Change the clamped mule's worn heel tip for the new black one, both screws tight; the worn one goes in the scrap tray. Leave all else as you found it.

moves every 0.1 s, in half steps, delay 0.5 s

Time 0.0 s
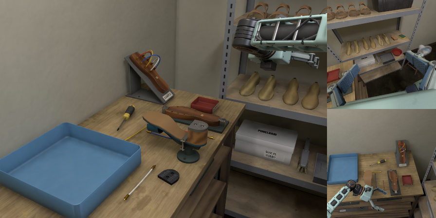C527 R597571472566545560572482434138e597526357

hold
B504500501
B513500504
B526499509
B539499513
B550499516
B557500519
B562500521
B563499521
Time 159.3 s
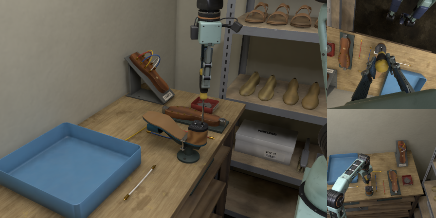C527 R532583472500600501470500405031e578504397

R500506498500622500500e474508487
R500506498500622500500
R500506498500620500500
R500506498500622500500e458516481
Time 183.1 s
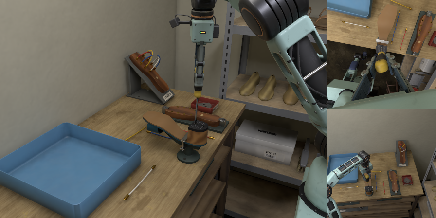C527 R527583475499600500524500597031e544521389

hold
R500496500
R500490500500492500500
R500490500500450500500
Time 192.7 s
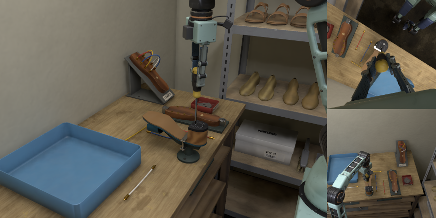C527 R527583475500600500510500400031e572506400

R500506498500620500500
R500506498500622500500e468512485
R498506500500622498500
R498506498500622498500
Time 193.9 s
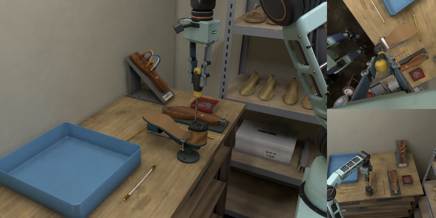C527 R527583475499600500459500591031e555513392

R498486498500518498500
R500488500500454500500
R502496502500406500500
R502500500500386502500e546466507
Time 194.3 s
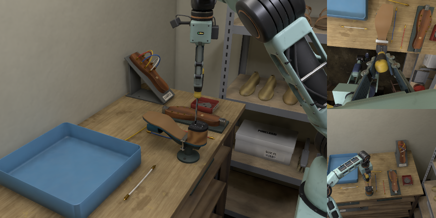C527 R527583475499600500533501594031e544520389

R500500500498382502500
R500500500500380500500
R500500502500380500500
R500500498500380500500e540480515
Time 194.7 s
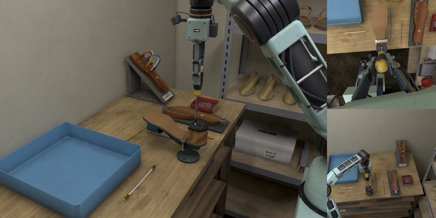C527 R527581475500600500508500600031e548518390

R500500500500380500500
R500500500498382500500
R500500502498380500500
R500500502500382500500
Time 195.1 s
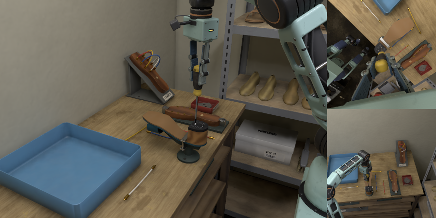C527 R527582475500600500420500560031e558511393

R500500500500380502500e522492510
R500500500498380500500
R498500500498380500500
R498500500500382500500
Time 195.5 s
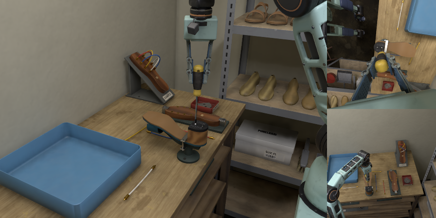C527 R527582475500600500401500487031e566508397

R500500500500380502500
R500500498500382500500
R500500500500380500500
R500500500500380500500e506498504
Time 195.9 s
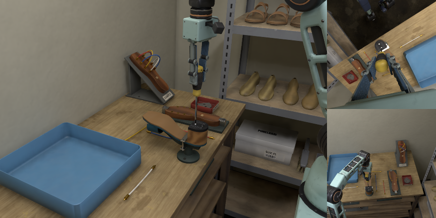C527 R527582475500600499459499409031e570507399

R500500500500380500500
R500502498500382500500
R500500500500388500500
R500500500498430500500
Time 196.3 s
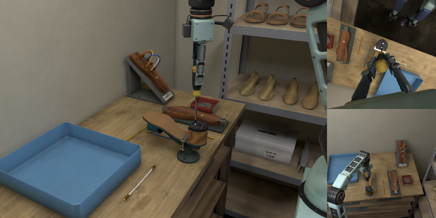C527 R527582475500600500546500411031e574506401

R500500500500474500500
hold
R500498498
hold
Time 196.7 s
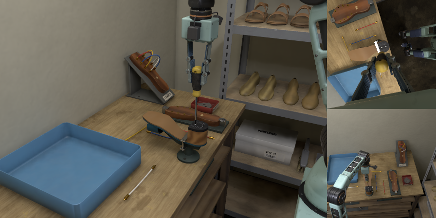C527 R527582475500600500594500467031e576505402

hold
R500506500
R500514500500508500500
R500510500500550500500
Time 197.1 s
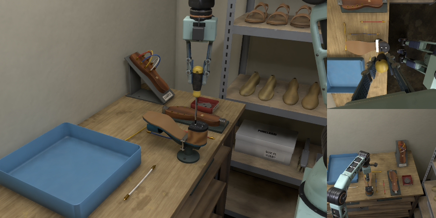C527 R527582475500600500597500478031e576505402

R500506500500594500500
R500506500500616500500
R500506500500620500500e482504492
R500506500500622500500
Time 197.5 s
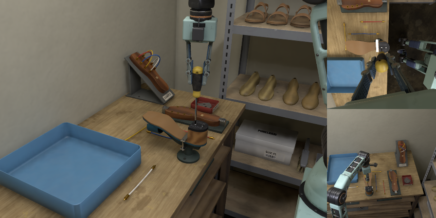C527 R527583475500600500597500476031e576505402

R500506500500622500500
R500506500500620500500
R500506500500620500500
R498506500500622500500e476508489
